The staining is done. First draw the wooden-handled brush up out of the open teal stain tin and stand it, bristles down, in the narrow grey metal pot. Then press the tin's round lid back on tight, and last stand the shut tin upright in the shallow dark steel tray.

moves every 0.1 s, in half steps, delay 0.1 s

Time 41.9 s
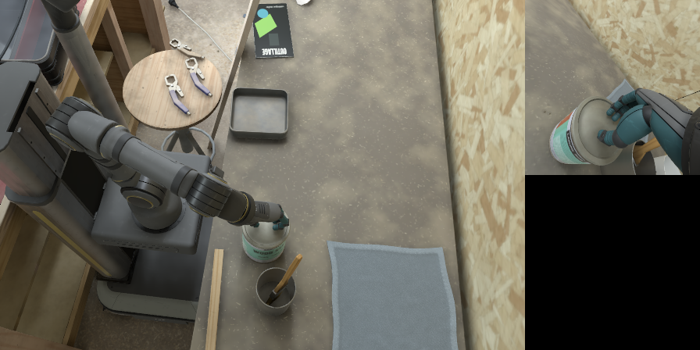C564 R509720327501600500600499507028t512520604i518560605m503560605e415679361

R503534499t501507499i500495499m500497499
Rt502516497i499490498m500495499
Rt503525493i499484496m500492498
Rt503525492
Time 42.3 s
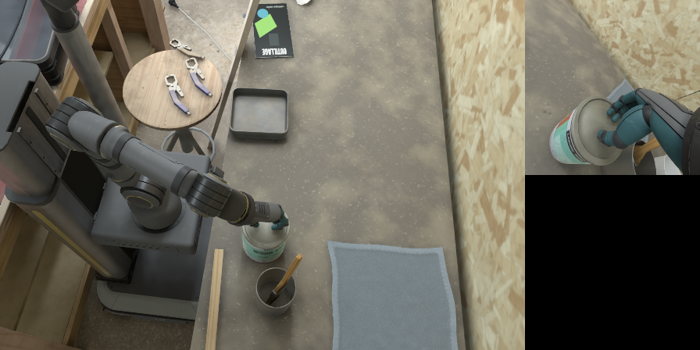C564 R509720327501600500600499507026t512520603i518560605m503556604e416679361

Rt502522494
R509526500t501514496i500498499m500499500
R504516500t500499502i500508503m500505503
R502506501t499485505i501516505m500511504
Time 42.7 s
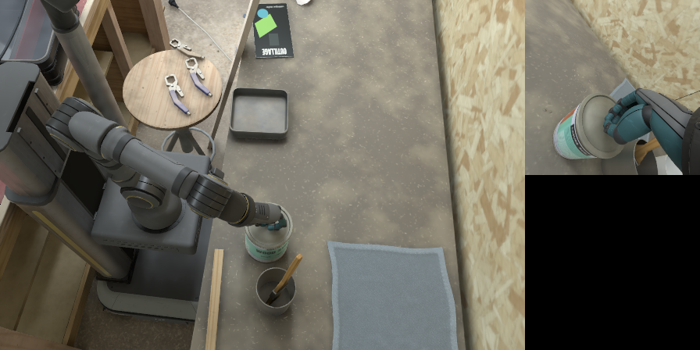C564 R508721326500600500600500507000t514536599i517544600m504550601e416679361

R504496502t499480505i501518505m500512504
R504488502t499477505i501520504m500514504
R503482499t499478503i501519503m500512503
R501480498t499485501i500514501
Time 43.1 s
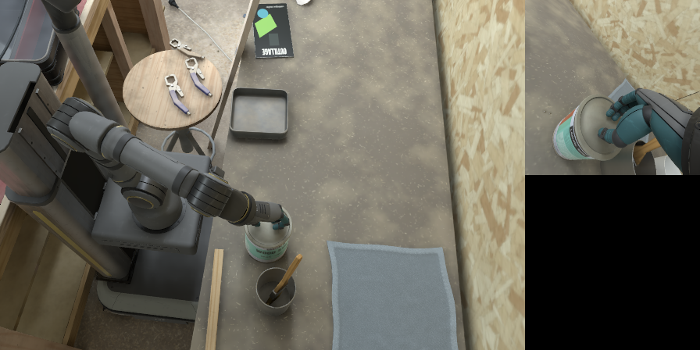C564 R509720327500600500600500507031t513518604i518561605m504562605e416679361

Rt500498500i500502500m500501500
Rt500504500i500495500m500497500
Rt500506500i500494500
Rm500498500
